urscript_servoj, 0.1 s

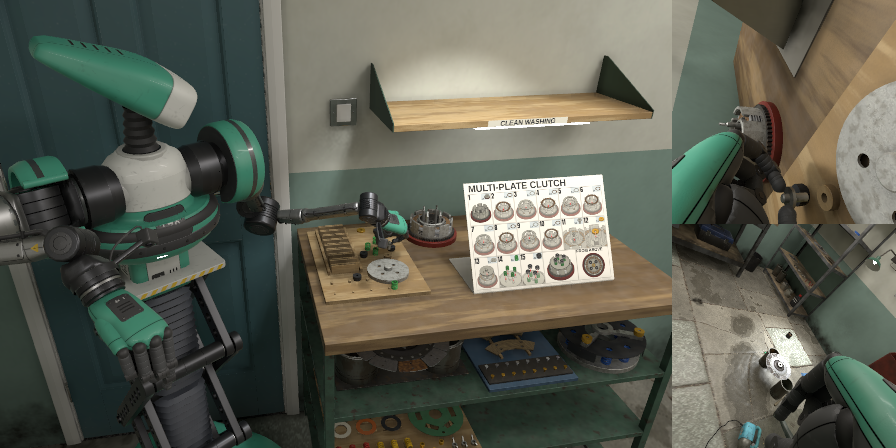R joints 112 71 -98 124 69 -63 48, 485 -202 278, 13 2 -99, 97 21 13, 5, tips 15 32 125, 16 61 126, 7 43 74, -10 40 66, -21 39 59. L joints -28 23 48 119 -7 -91 20, 149 642 57, -50 23 -84, -43 -90 1, 6, tips 17 -31 107, 18 -60 108, 6 -45 65, -10 -42 58, -22 -41 52. Torso joints 314. Base. Camera 1076 -389 801, -67 59 -44, 66 75 0
servoj([1.9602, 1.2401, -1.7022, 2.1728, 1.2056, -1.0942, 0.8313]) # right
rq_move(243) # right
set_thumb([0.015, 0.032, 0.125]) # right
set_index([0.016, 0.061, 0.126]) # right
set_middle([0.007, 0.043, 0.074]) # right
set_ring([-0.010, 0.040, 0.066]) # right
set_little([-0.021, 0.039, 0.059]) # right
servoj([-0.4802, 0.3963, 0.8377, 2.0796, -0.1136, -1.5964, 0.3433]) # left
rq_move(239) # left
set_thumb([0.017, -0.031, 0.107]) # left
set_index([0.018, -0.060, 0.108]) # left
set_middle([0.006, -0.045, 0.065]) # left
set_ring([-0.010, -0.042, 0.058]) # left
set_little([-0.022, -0.041, 0.052]) # left
set_torso([0.314])
set_base([0.000, 0.000, 0.0000])

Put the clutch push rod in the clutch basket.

servoj([1.9602, 1.2378, -1.7023, 2.1723, 1.2048, -1.0950, 0.8329]) # right
rq_move(242) # right
set_thumb([0.015, 0.033, 0.125]) # right
set_middle([0.006, 0.043, 0.074]) # right
servoj([-0.4456, 0.4965, 0.9252, 1.9972, -0.0243, -1.6481, 0.2337]) # left
rq_move(249) # left
set_thumb([0.017, -0.033, 0.105]) # left
set_index([0.018, -0.056, 0.107]) # left
set_middle([0.006, -0.045, 0.066]) # left
set_ring([-0.010, -0.041, 0.059]) # left
set_little([-0.022, -0.041, 0.054]) # left
set_base([0.000, 0.000, -0.0003])
